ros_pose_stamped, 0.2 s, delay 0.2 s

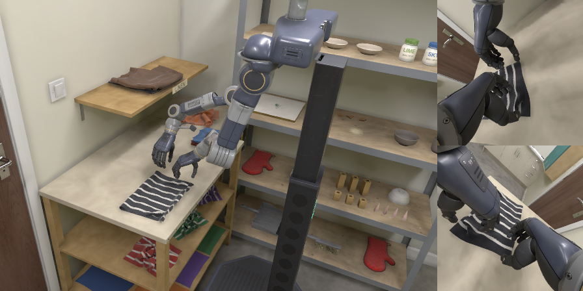R 514 8 886, 1 0 -100, 4 100 0, 41, tips 15 19 124, 21 75 126, 4 75 125, -13 75 122, -27 77 109. L 407 18 861, 1 1 -100, -95 -30 -2, 50, tips 15 -14 124, 21 -79 125, 4 -79 125, -13 -80 121, -28 -82 109. Base. Camera -208 1265 1837, 30 -81 -50, -92 -39 7
right_pose: {position: {x: 0.5136, y: 0.0076, z: 0.8855}, orientation: {x: 0.020, y: 1.000, z: 0.001, w: 0.003}}
right_gripper: {position: 0.0410}
right_thumb: {thumb_x: 0.0145, thumb_y: 0.0190, thumb_z: 0.1244}
right_index: {index_x: 0.0212, index_y: 0.0750, index_z: 0.1255}
right_middle: {middle_x: 0.0042, middle_y: 0.0749, middle_z: 0.1250}
right_ring: {ring_x: -0.0127, ring_y: 0.0755, ring_z: 0.1215}
right_little: {little_x: -0.0274, little_y: 0.0773, little_z: 0.1091}
left_pose: {position: {x: 0.4071, y: 0.0179, z: 0.8609}, orientation: {x: -0.807, y: 0.590, z: -0.001, w: 0.010}}
left_gripper: {position: 0.0499}
left_thumb: {thumb_x: 0.0147, thumb_y: -0.0142, thumb_z: 0.1241}
left_index: {index_x: 0.0212, index_y: -0.0789, index_z: 0.1250}
left_middle: {middle_x: 0.0041, middle_y: -0.0794, middle_z: 0.1251}
left_ring: {ring_x: -0.0125, ring_y: -0.0797, ring_z: 0.1214}
left_little: {little_x: -0.0275, little_y: -0.0821, little_z: 0.1089}
base: {forward: 0.0000, left: 0.0000, turn_left: 0.000}

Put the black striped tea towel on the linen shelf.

right_pose: {position: {x: 0.5132, y: 0.0081, z: 0.8857}, orientation: {x: 0.020, y: 1.000, z: 0.001, w: 0.003}}
right_gripper: {position: 0.0411}
right_thumb: {thumb_x: 0.0147, thumb_y: 0.0187, thumb_z: 0.1244}
right_index: {index_x: 0.0212, index_y: 0.0751, index_z: 0.1255}
right_middle: {middle_x: 0.0043, middle_y: 0.0750, middle_z: 0.1249}
right_little: {little_x: -0.0273, little_y: 0.0775, little_z: 0.1091}
left_pose: {position: {x: 0.4072, y: 0.0181, z: 0.8610}, orientation: {x: -0.807, y: 0.590, z: -0.001, w: 0.010}}
left_gripper: {position: 0.0500}
left_thumb: {thumb_x: 0.0148, thumb_y: -0.0140, thumb_z: 0.1241}
left_index: {index_x: 0.0212, index_y: -0.0789, index_z: 0.1249}
left_ring: {ring_x: -0.0125, ring_y: -0.0802, ring_z: 0.1214}
left_little: {little_x: -0.0275, little_y: -0.0823, little_z: 0.1089}
base: {forward: 0.0002, left: 0.0000, turn_left: 0.000}
